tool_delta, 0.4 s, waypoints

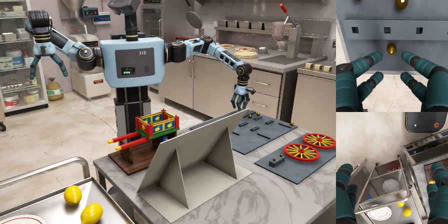R -508 280 1166, 0 100 0, 96 0 28, 112, tips 19 -66 131, 19 66 131, -19 66 131, -19 -66 131. L 410 593 1561, -3 100 4, -79 0 -62, 27, tips 19 22 131, 19 -22 131, -19 -22 131, -19 22 131. Base. Camera 645, -1 37 93, 100 2 0

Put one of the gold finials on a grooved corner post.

R500500500500500500500 L501500528500501500502t500501500i500498500m500499500r500500500 B500500500
